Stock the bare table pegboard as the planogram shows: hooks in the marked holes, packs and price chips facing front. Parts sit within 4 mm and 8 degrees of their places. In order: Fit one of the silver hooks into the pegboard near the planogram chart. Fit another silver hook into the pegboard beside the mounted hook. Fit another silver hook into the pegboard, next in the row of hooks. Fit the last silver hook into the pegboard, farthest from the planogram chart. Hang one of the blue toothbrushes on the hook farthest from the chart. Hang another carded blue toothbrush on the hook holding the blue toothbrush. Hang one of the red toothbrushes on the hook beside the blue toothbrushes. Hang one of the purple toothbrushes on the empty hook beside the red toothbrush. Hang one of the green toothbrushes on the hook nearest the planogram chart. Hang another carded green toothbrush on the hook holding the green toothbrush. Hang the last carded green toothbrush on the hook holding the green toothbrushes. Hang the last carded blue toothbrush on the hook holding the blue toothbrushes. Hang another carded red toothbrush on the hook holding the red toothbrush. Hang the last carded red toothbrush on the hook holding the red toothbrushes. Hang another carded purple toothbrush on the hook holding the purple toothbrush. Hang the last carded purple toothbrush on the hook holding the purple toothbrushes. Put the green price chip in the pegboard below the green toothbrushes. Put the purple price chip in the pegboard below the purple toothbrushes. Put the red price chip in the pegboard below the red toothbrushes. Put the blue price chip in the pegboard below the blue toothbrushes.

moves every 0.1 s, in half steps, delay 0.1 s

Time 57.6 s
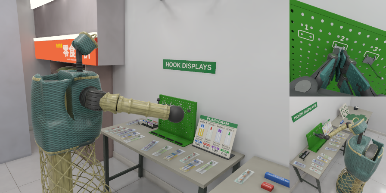C513 R556638733573512567568499427002e548608581

R507522507530500465500
R507522507528500468500
R504518505523500477500
R502512504515500484500
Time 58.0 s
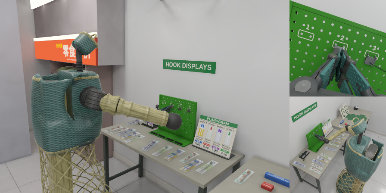C513 R557642734572480567568499427002e546621583

R500504500508500491500
R498502499502500497500
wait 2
R498498499
hold
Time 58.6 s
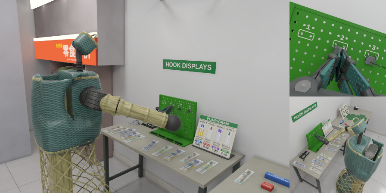C513 R558643735571473565568499426002e545625585

hold
hold
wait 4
R500500500500500500539
hold
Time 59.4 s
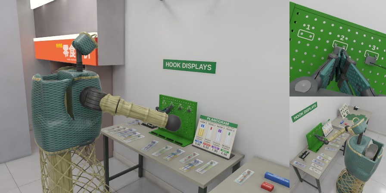C513 R558643735571473565568499426004e545625585

hold
hold
hold
R497498501
hold
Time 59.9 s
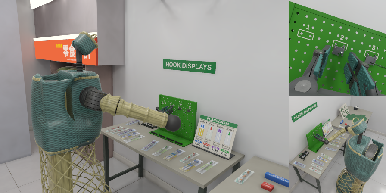C513 R558643735571473565568499426045e545625585

hold
R498500499
R486502488
R470502480499500502500
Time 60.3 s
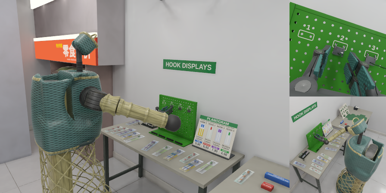C513 R557643734571473565568499426045e545625585

R444506482496500507500
R424512495490502515500
R415520530483504525500
R415526566478504533500
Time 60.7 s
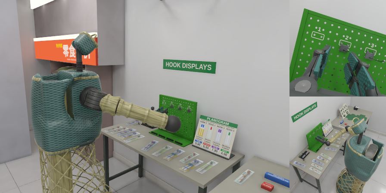C513 R542646733574486566567501426045e544626587

R417532589476504537500
R421536594473504537500e481518619
R425536594473504537500
R425536594473506540500
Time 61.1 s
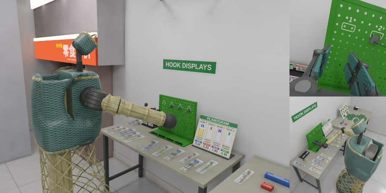C513 R527653751575516564564504423045e542629606

R424538596473506540500
R423540595475506538500
R425540592475506538500
R424542589473506537500e436520614
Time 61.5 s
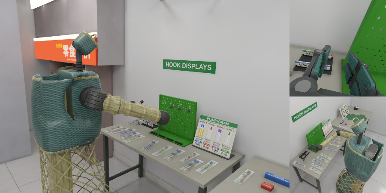C513 R511661771569548554559507419045e533632633

R425546587473508537500e427524610
R424550586473508537500
R423554581474508536500
R422558573474508536500
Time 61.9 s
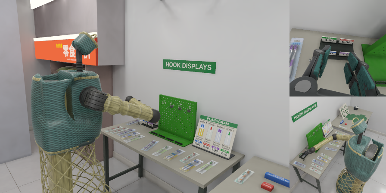C513 R494672791554576537552505415045e517636659

R425566558475508534500
R431570543476508532500
R450558525483506525500
R470538509490502515500
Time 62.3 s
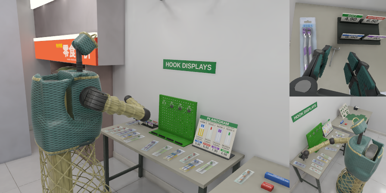C513 R478686803535592518545500411045e498639677

R487518501
hold
hold
R503500499500502500500
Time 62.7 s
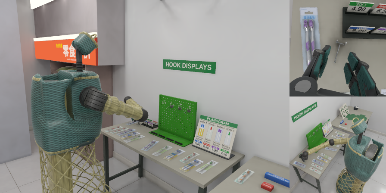C513 R476690803531594515545500411045e494641680

hold
hold
R502506501500498500472e497508498
R506516502
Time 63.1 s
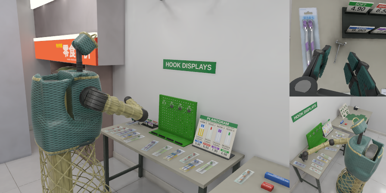C513 R476690803531594515545500410045e494641680

R511526505
R516530508
R519524508
R521514509
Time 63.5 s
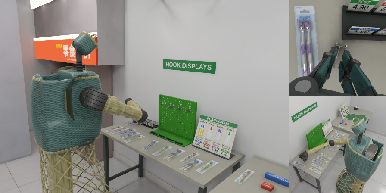C513 R479696805531594515545499411017e492643680

R521506509
R519504510
R519506510
R518508509
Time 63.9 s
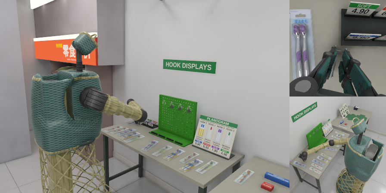C513 R483697807531594515545499411017e492642681

R514506507
R508502506502500497500
R496498499509500487500
R484494492514500476521
